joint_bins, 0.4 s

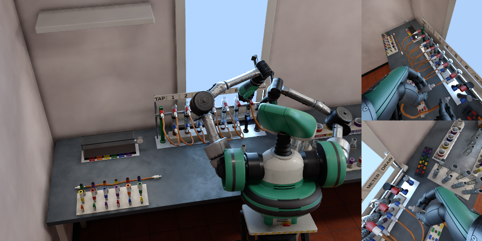R joints 105 29 -68 102 -103 103 -24, 538 -8 275, 26 64 -72, 26 -77 -59, 9, tips 13 35 125, 24 58 126, 7 59 125, -10 43 56, -22 42 51. L joints 149 24 -100 92 -69 109 -17, 490 65 384, 34 -32 -88, 4 -93 35, 9, tips 13 -34 124, 24 -58 126, 6 -58 125, -10 -42 56, -22 -41 51. Torso joints 172. Base. Camera -1116 447 1520, 79 -2 -62, -4 -100 -2

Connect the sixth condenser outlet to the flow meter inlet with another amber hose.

130 127 111 118 140 120 132 0 128 128 128 128 128 128 128 128 128 128 128 128 128 128 128 116 126 123 122 131 125 126 0 128 128 128 128 128 128 128 128 128 128 128 128 128 128 128 128 128 128 128
